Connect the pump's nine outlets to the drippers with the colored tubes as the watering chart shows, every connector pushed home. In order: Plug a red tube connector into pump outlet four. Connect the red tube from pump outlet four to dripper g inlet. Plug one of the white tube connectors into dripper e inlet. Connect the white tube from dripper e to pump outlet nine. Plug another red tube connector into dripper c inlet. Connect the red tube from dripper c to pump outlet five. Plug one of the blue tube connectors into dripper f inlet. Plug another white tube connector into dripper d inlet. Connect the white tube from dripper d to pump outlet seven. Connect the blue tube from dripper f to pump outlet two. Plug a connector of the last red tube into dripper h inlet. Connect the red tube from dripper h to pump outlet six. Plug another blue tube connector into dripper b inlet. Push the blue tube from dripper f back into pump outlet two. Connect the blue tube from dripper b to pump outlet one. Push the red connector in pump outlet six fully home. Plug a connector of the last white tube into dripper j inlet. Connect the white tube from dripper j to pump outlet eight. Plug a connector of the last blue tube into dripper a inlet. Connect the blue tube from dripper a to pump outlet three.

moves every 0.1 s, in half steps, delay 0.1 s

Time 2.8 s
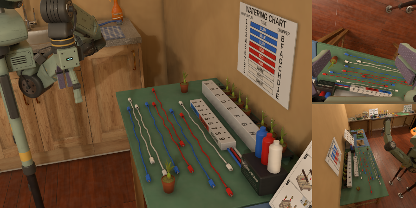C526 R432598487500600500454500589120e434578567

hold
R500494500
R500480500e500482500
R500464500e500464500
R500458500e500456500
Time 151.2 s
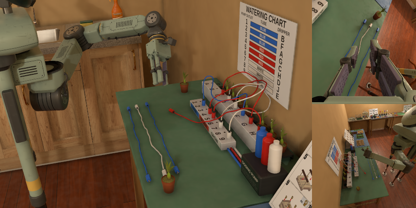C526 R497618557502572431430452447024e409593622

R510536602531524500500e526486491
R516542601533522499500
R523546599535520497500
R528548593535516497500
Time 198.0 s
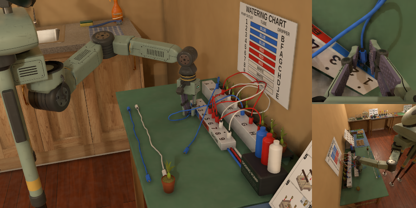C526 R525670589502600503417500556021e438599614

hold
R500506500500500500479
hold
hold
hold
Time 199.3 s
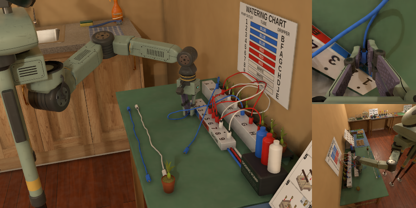C526 R524670589501600503417499556013e438599614

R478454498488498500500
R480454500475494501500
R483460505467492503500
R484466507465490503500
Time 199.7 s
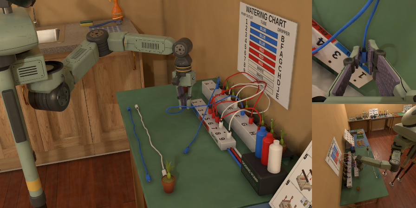C526 R520660588502600491415506553015e433597617

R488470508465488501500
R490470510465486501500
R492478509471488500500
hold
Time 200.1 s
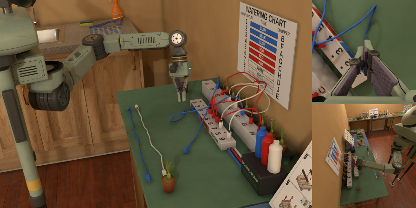C526 R518653590503594466411518542000e427603620

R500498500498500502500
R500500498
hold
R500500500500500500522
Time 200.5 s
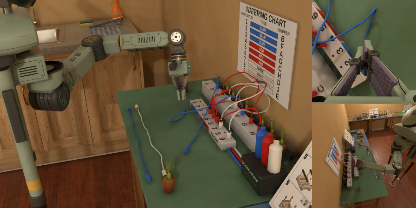C526 R517653590503593463410519540000e426604621

R503498505512494500500
R504494511524486501500
R507490516532482502500
R508490520532482504500
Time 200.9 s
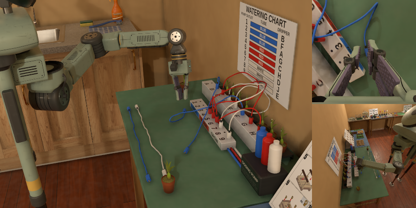C526 R518652592504596472408515537014e426600620

R511492518532480504500
R509498518532478504500
R507506514532478502500e520476484
R504512509528478502500e520496490
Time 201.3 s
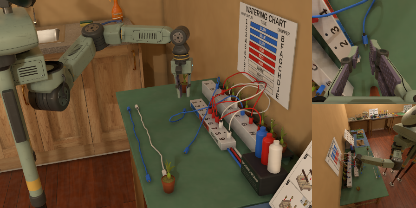C526 R520651596503600499403503523022e429590616

R501510504518484502500e515504495
Re507500497
R500500500502498500500
R500500500
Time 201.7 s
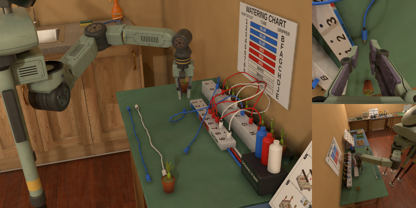C526 R520653597502599510401500515022e432590615

R500502500
R498520491496500501500
R496542481494500501500
R495552476492500500500
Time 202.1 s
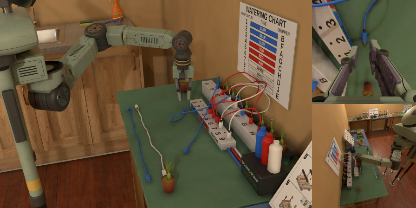C526 R520655596501600508401500514022e432591615

R497550477492500500500
R497542487494500501500
R499536494
R500530500
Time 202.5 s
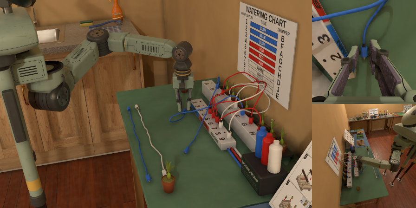C526 R519666592501600504401500514022e433597616

R500526500
R500516500
hold
R500506500
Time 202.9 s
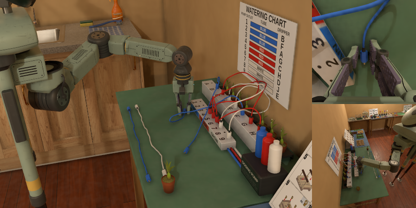C526 R519669592501600503401500514022e433599617

R500506500500500500478
hold
hold
hold
hold
